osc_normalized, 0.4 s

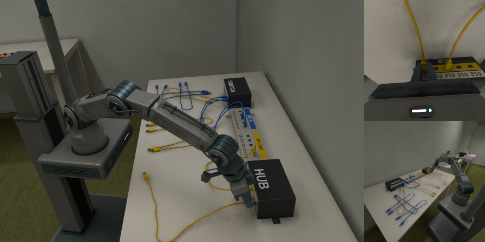R 752 -272 53, 34 6 -94, -22 98 -2, 13. Base. Camera 755 -984 816, -22 81 -54, 97 21 -8

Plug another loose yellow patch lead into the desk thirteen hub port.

[0.033, 0.016, 0.000, 0.000, -0.020, 0.007, 1.00, -0.001, 0.000, -0.002]
